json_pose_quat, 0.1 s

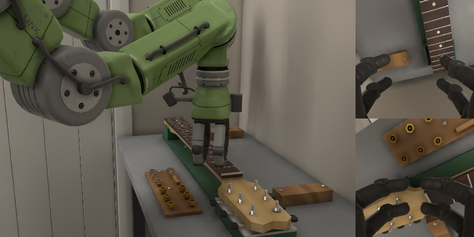R 388 3 947, 0 -1 -100, 42 91 -1, 13, tips 18 -15 131, 18 15 131, -18 15 131, -18 -15 131. L 482 413 1015, 0 0 -100, -97 26 0, 66, tips 19 41 146, 18 -41 146, -18 -41 146, -18 41 146. Base. Camera 159 -706 1222, 22 94 -24, 97 -23 0
{"right": {"position": [0.388, 0.003, 0.947], "rotation": [0.003, 0.215, 0.977, -0.004], "gripper": 0.013, "thumb": [0.018, -0.015, 0.131], "index": [0.018, 0.015, 0.131], "middle": [-0.018, 0.015, 0.131], "ring": [-0.018, -0.015, 0.131]}, "left": {"position": [0.482, 0.413, 1.015], "rotation": [0.001, -0.609, 0.793, 0.000], "gripper": 0.066, "thumb": [0.019, 0.041, 0.146], "index": [0.018, -0.041, 0.146], "middle": [-0.018, -0.041, 0.146], "ring": [-0.018, 0.041, 0.146]}, "base": [0.000, 0.000, 0.000]}

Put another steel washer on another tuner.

{"right": {"position": [0.358, 0.060, 0.945], "rotation": [-0.002, 0.103, 0.995, 0.001], "thumb": [0.018, -0.014, 0.131], "middle": [-0.018, 0.014, 0.131]}, "left": {"position": [0.482, 0.413, 1.014], "index": [0.018, -0.042, 0.146], "middle": [-0.018, -0.042, 0.146], "ring": [-0.018, 0.042, 0.146]}}
